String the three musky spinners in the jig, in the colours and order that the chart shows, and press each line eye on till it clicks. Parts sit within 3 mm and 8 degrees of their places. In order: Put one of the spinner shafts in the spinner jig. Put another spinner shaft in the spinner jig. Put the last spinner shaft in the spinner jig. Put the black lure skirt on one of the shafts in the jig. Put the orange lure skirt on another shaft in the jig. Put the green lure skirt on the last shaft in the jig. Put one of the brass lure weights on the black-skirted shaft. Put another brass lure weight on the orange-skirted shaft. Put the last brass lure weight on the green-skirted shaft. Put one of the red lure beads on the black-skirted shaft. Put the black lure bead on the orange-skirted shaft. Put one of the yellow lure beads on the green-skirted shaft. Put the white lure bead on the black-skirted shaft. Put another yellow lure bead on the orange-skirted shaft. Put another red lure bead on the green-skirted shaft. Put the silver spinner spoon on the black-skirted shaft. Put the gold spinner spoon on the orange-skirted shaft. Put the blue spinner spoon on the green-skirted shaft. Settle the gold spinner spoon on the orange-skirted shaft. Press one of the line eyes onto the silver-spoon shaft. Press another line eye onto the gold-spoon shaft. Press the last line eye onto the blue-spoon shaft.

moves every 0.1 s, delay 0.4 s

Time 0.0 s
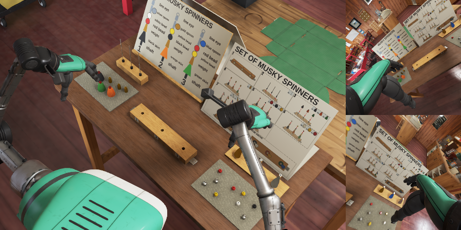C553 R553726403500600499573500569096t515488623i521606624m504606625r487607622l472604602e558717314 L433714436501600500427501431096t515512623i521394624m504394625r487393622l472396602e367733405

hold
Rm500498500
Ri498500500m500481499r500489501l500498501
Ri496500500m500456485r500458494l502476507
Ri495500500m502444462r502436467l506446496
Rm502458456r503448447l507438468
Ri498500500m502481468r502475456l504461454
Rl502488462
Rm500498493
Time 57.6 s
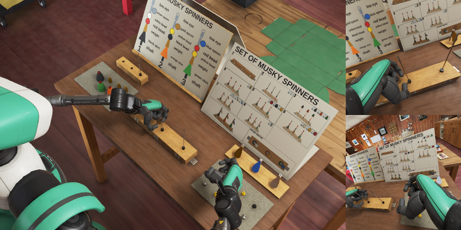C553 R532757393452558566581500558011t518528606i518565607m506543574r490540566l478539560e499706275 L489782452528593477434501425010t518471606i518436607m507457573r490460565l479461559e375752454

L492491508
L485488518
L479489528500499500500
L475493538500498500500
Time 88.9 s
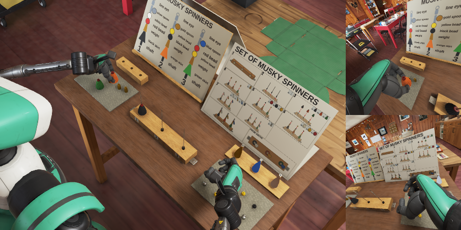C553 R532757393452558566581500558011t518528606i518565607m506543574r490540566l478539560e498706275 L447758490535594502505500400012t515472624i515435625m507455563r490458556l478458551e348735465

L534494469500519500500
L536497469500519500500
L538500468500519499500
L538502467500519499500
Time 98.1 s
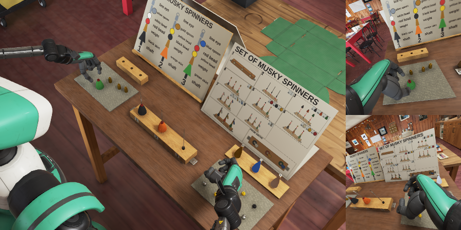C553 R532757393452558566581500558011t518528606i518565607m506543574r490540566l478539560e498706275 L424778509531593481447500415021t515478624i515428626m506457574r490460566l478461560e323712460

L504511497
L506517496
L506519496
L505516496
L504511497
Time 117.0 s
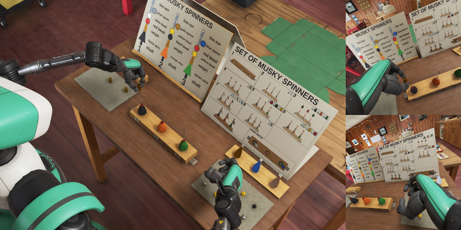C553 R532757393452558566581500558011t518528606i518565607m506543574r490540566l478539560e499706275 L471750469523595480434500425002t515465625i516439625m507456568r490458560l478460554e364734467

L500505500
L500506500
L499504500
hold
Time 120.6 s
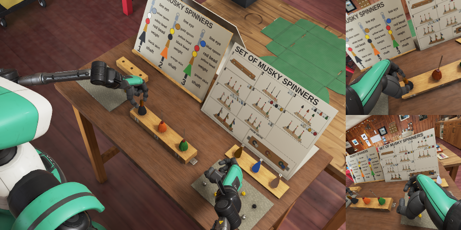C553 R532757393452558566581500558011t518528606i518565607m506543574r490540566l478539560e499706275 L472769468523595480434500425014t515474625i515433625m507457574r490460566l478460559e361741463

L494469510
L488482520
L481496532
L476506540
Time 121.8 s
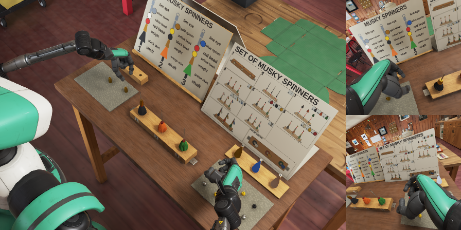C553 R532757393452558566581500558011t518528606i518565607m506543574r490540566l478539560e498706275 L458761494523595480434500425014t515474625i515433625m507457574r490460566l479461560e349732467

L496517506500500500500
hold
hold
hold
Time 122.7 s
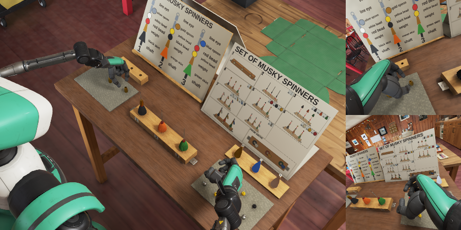C553 R532757393452558566581500558011t518528606i518565607m506543574r490540566l478539560e498706275 L452781504523595480434500425014t515474625i515433625m507457574r490460566l479461560e345735464

L504516496
L502510497
L501504499
hold
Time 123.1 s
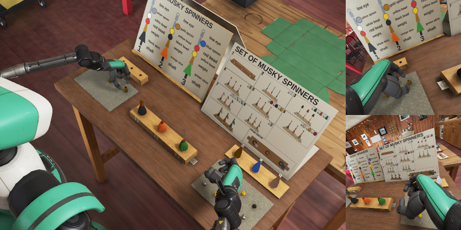C553 R532757393452558566581500558011t518528606i518565607m506543574r490540566l478539560e498706275 L453785503523595480434500425014t515474625i515433625m507457574r490460566l479461560e346736463

hold
Lt500496500i500503500
Lt500494500i500505500
Li501506500
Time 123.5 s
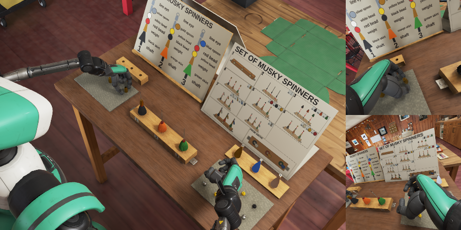C553 R532757393452558566581500558011t518528606i518565607m506543574r490540566l478539560e498706275 L454789501523595480434500425014t515474625i515433625m507457574r490460566l479461560e347738463

Lt500495500i501506500
Lt500495500i501506500
Lt499495500i500506500
Lt500498499i500503499
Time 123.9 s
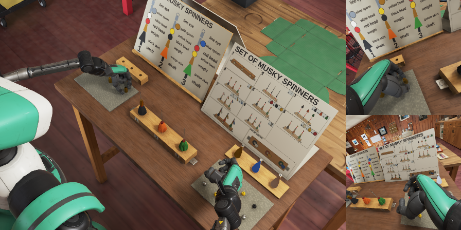C553 R532757393452558566581500558011t518528606i518565607m506543574r490540566l478539560e498706275 L454789501523595480434500425008t515470625i515436626m507457574r490460566l479461560e347738463

Lt500494497i501507497m500500499r500499498l500500499
Lt501491496i501509496m500500497r500500497l501500497
Li501508497
Lt501491498m500500497r500500497
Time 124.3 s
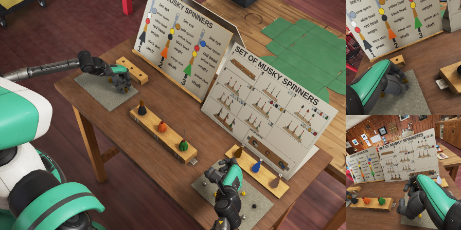C553 R532757393452558566581500558011t518528606i518565607m506543574r490540566l478539560e498706275 L454789502523595480434500425003t515467625i516440626m507457574r490460566l479461560e347738463

Lm500500497r500500497l501500497
Lm500500497
L500499500t502491498m500500497r500500497
L500493500m500500497r500499497l500500498
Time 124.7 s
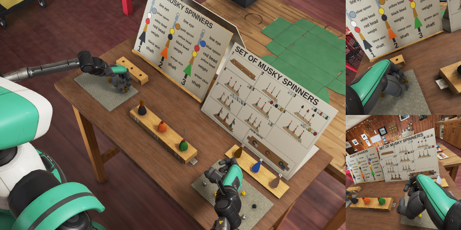C553 R532757393452558566581500558011t518528606i518565607m506543574r490540566l478539560e498706275 L454789502523595480434500425002t515466624i516441625m507457571r490460563l479461557e347738463

L500485500
L500473500m500500497r500499497l500499498
L500464499
L505454493
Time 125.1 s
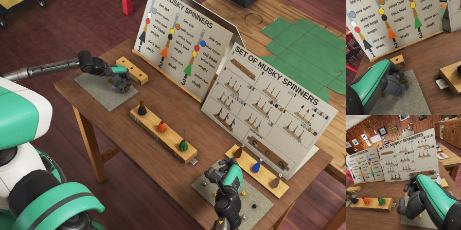C553 R532757393452558566581500558011t518528606i518565607m506543574r490540566l478539560e498706275 L454789501523595480434500425002t515466624i516441625m507456568r490460560l479461554e347738463

L510450486m500499498r500499499l500499499
L516450478
L519452473
L523458468r499499499l500499499e522495507
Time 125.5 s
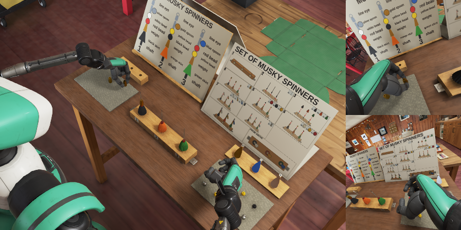C553 R532757393452558566581500558011t518528606i518565607m506543574r490540566l478539560e498706275 L454777501523595480434500425002t515466624i516441625m507456565r490459557l479460552e346736464

L526464464
L529475459
L531485456
L533494454
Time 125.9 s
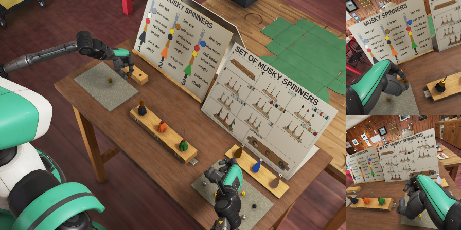C553 R532757393452558566581500558011t518528606i518565607m506543574r490540566l478539560e498706275 L460758492523595480434500425002t515466624i516441625m507455563r490458557l478459551e350733467

L533499453
L533502453
L531502456
L524502466e529503494
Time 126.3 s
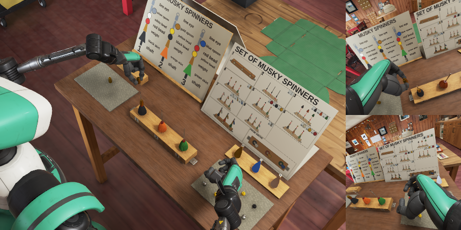C553 R532757393452558566581500558011t518528606i518565607m506543574r490540566l478539560e499706275 L472749475523595480434500425002t515466624i516441625m507455563r490458556l478458551e363733468

L516501477
L507500489
hold
hold
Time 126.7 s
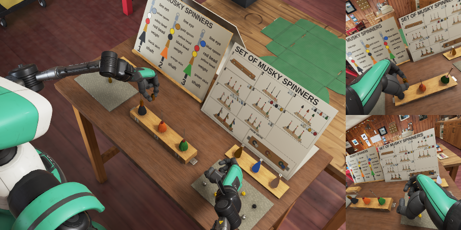C553 R532757393452558566581500558011t518528606i518565607m506543574r490540566l478539560e499706275 L485750456523595479434500425002t515466624i516441625m507455563r490458556l478458551e379737465

hold
L500500500
L502500499
L503500497
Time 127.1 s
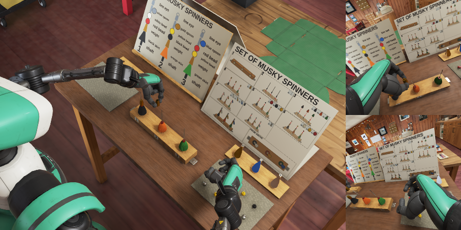C553 R532757393452558566581500558011t518528606i518565607m506543574r490540566l478539560e498706275 L488750452523595479434500425002t515466624i516441625m507455563r490458556l478458551e384737463

L504500496
L504500496
L504500497
L504500497
L504501496
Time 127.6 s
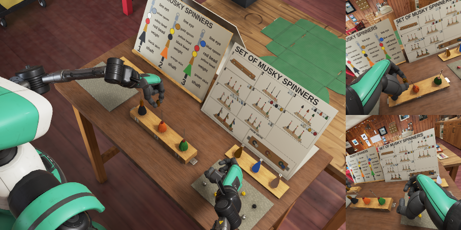C553 R532757393452558566581500558011t518528606i518565607m506543574r490540566l478539560e498706275 L489750451523595479434500425002t515466624i516441625m507455563r490458556l478458551e385737463

L504501496
L502503497
L501504499
L500506500
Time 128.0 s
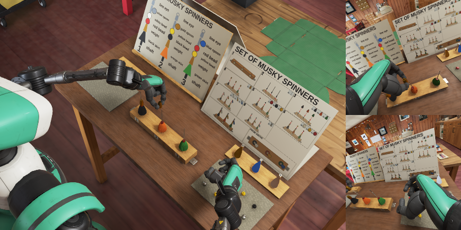C553 R532757393452558566581500558011t518528606i518565607m506543574r490540566l478539560e498706275 L490750450523595479434500425002t515466624i516441625m507455563r490458556l478458551e387737463

L500506501
L499506500
L499504500
L500502500
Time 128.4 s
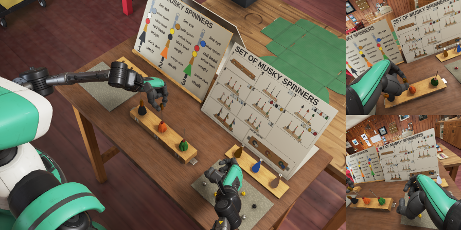C553 R532757393452558566581500558011t518528606i518565607m506543574r490540566l478539560e498706275 L491751449523595479434500425002t515466624i516441625m507455563r490458556l478458551e388738462

L500501500
hold
hold
L500505500
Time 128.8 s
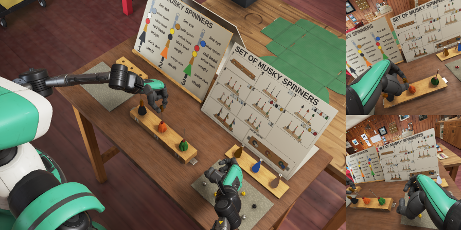C553 R532757393452558566581500558011t518528606i518565607m506543574r490540566l478539560e498706275 L491754449523595479434500425002t515466624i516441625m507455563r490458556l478458551e387739462

L500512500
L500522500
L500527500
L499528500
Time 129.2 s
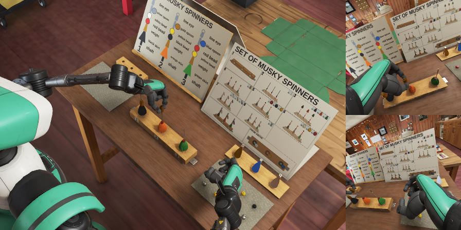C553 R532757393452558566581500558011t518528606i518565607m506543574r490540566l478539560e498706275 L491754449523595479434500425002t515466624i516441625m507455563r490458556l478458551e387739461

L499525500
L500518500
L500511500t502493498i501506498r500499500
Lt500498499i500502499r500499500
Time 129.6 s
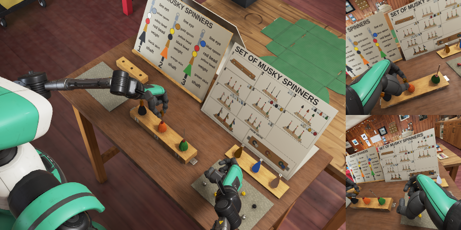C553 R532757393452558566581500558011t518528606i518565607m506543574r490540566l478539560e498706275 L491762449523595479434499425002t515466624i516441625m507455563r490458556l478458551e385742460

Lt500501500i500499500r500501500
Lt500502500i500499500r500501500
Lt500502500i500498500
Lt500502500i500498500
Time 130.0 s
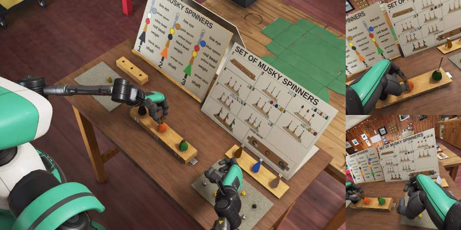C553 R532757393452558566581500558011t518528606i518565607m506543574r490540566l478539560e498706275 L491770449523595479434500425003t515466624i516441625m507455563r490458556l478458551e383745459

Lt500506500i499495500m500500502r500500501l500501501
Li499495500m500502504r500502503l500501503
Lm499501507r500501506l501502506
Li500498500m499500504r500501504l500500504
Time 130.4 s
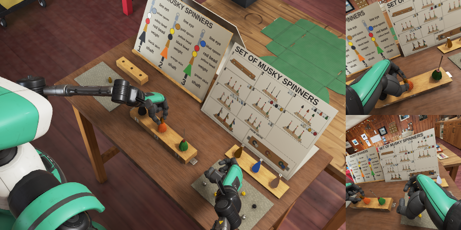C553 R532757393452558566581500558011t518528606i518565607m506543574r490540566l478539560e498706275 L491770449523595479434500425006t515468624i516439625m507455563r490458556l478458551e383745459

Lm500500502r500500503l500500502
Lm500500502r500500502l500500502
hold
Lm500500502r500500502
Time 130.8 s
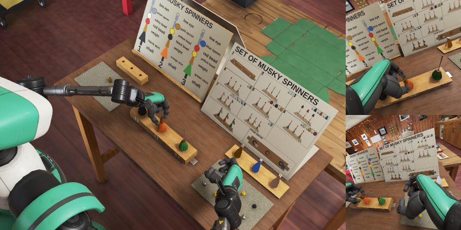C553 R532757393452558566581500558011t518528606i518565607m506543574r490540566l478539560e498706275 L491770449523595479434500425013t515473624i515434625m507457567r490460559l478460553e383745459

Lm500500502r500500502l501500502
L500498500m500500502r500500502
L500491500m500500502r500500502e502494503
L500481500m500500502l500501501e504491505
L500467500r500500501e508487506
L499456500m500499502
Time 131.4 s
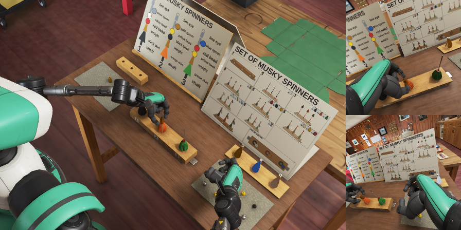C553 R532757393452558566581500558011t518528606i518565607m506543574r490540566l478539560e498706275 L491770449523595479434500425014t515474624i515433625m507457571r490460564l478460558e383745459

L498456502
L494465507
L484479518500499500500
L474490529500498500500
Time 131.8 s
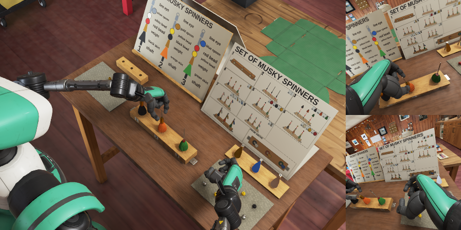C553 R532757393452558566581500558011t518528606i518565607m506543574r490540566l478539560e499706275 L491760449523595479434500425014t515474624i515433625m507457573r490460566l478461559e384742460

L467498538500497500500
L463500542500497500500e458493510
L462502543500497500500e455491508
L462503544500497500500
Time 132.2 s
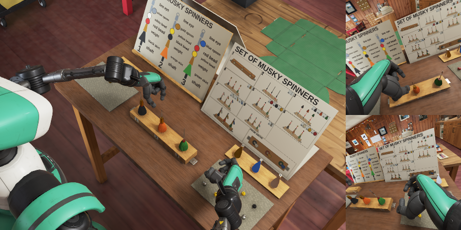C553 R532757393452558566581500558011t518528606i518565607m506543574r490540566l478539560e498706275 L487748454523595480435500424014t515474624i515433625m507456574r490460566l478461559e385737463

L462506543500497500500
L462511542500497501500
L463517541500497501500
L465522540500497500500
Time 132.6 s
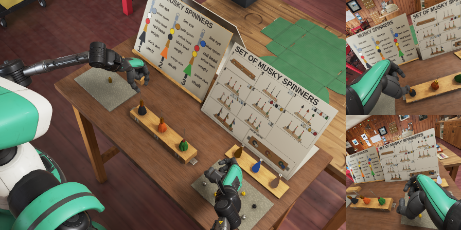C553 R532757393452558566581500558011t518528606i518565607m506543574r490540566l478539560e499706275 L473748471525595481438500422014t515474624i515433625m507456574r490460566l478461559e368735467

L466527539500497500500
L467530537500497500500
L468532536500496500500
L469533535500496500500e479490495
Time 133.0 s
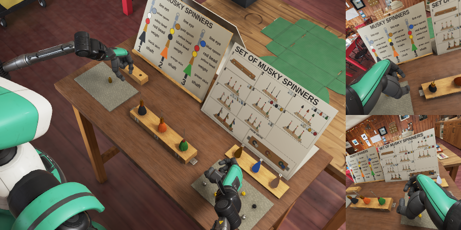C553 R532757393452558566581500558011t518528606i518565607m506543574r490540566l478539560e499706275 L458753488525595482441500419014t515474624i515433625m507456574r490460566l478461559e351731467

L470535533500497500500
L473536530500497500500
L480530522
L487520514
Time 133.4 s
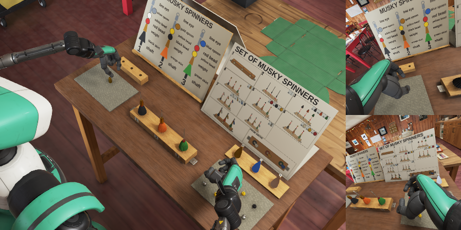C553 R532757393452558566581500558011t518528606i518565607m506543574r490540566l478539560e499706275 L445766504526595483445500417014t515474624i515433625m507456574r490460566l478461559e339728465

L494510507
hold
L500500500500499500500
hold
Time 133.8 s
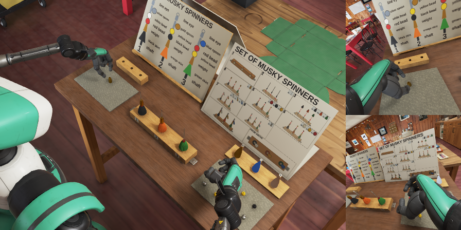C553 R532757393452558566581500558011t518528606i518565607m506543574r490540566l478539560e498706275 L435779515526595484447500415014t515474624i515433625m507456574r490460566l478461559e334726463

hold
L502505499
L504511497
L505517496
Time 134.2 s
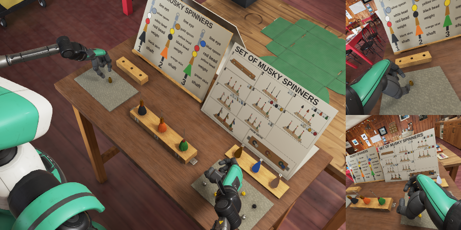C553 R532757393452558566581500558011t518528606i518565607m506543574r490540566l478539560e498706275 L434780516527595484448500415014t515474624i515433625m507456574r490460566l478461559e334727463

L505519496
L505516497
L503510498
L501504499
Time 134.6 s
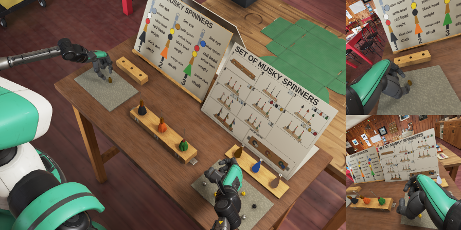C553 R532757393452558566581500558011t518528606i518565607m506543574r490540566l478539560e498706275 L435783516526595484448500415014t515474624i515433625m507456574r490460566l478461559e335728463

hold
L500500500
Lt500497500i500502500
Lt500495500i500505500
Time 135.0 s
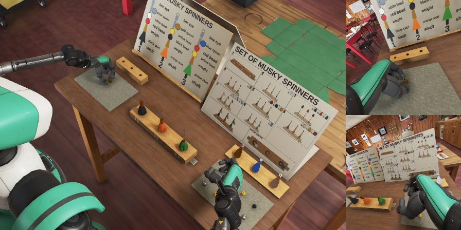C553 R532757393452558566581500558011t518528606i518565607m506543574r490540566l478539560e498706275 L437789515526595484448500415014t515474624i515433625m507456574r490460566l478461559e337732462

Lt500495500
Lt500495500i500505500
Lt500495500i500505500
Li501505500
Lt500495500i501505500
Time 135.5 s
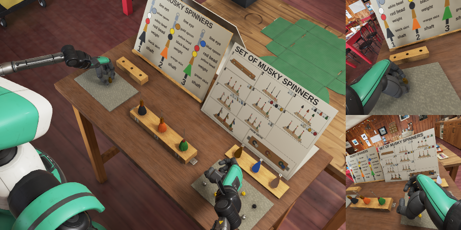C553 R532757393452558566581500558011t518528606i518565607m506543574r490540566l478539560e498706275 L437789514526595484448500415010t515471624i515436625m507456574r490460566l478461559e337732462

Lt500497499i500504499m500500499
Lt501492497i501507497m500500497r500500498l501499498
Lt501491497i501508497r500500497
Lt501490497i501509497m500500497l501499497
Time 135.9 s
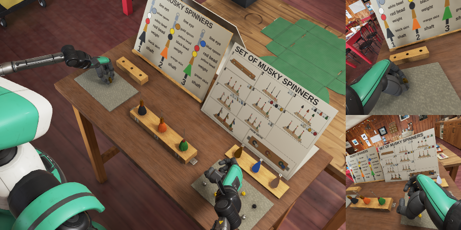C553 R532757393452558566581500558011t518528606i518565607m506543574r490540566l478539560e498706275 L437789515527595484448500415004t515467625i516440626m507456574r490460566l478461559e337732462

Lm500500497r500500497
Lm500500497r500500497l500500498
Lm500500497l500500498
Lm500500497r500500497l500500498
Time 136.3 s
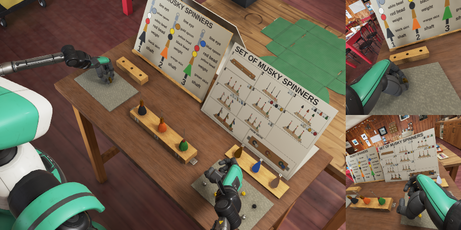C553 R532757393452558566581500558011t518528606i518565607m506543574r490540566l478539560e498706275 L437789515526595484448500415002t515466624i516441625m507456572r490460564l479460558e337732462

L500498500
L500493500m500500497r500499497l500499498
L500486500
L500475500m500500497r500499498l500499498
L501465499
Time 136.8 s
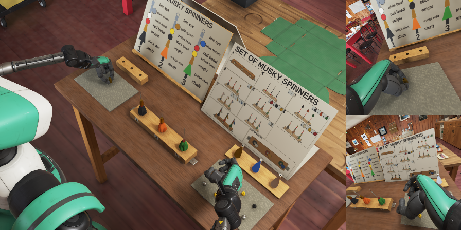C553 R532757393452558566581500558011t518528606i518565607m506543574r490540566l478539560e498706275 L437789515526595484448500415002t515466624i516441625m507456568r490460560l479460555e337732462

L506460493500501500500
L513460485m500499499r500499499l500499499
L522464475500502500500
L528466469500502500500
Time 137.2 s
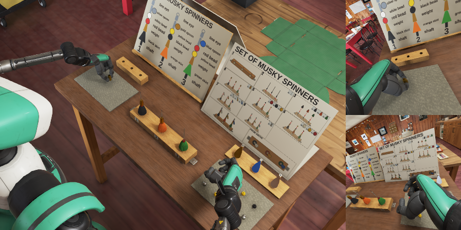C553 R532757393452558566581500558011t518528606i518565607m506543574r490540566l478539560e498706275 L437784514527595484448500414002t515466624i516441625m507456565r490459558l478459553e336730462

L532469465500503500500t502491497r499499499
L532469464500503500500
L533471463500503500500
L533473462500503500500e532506507
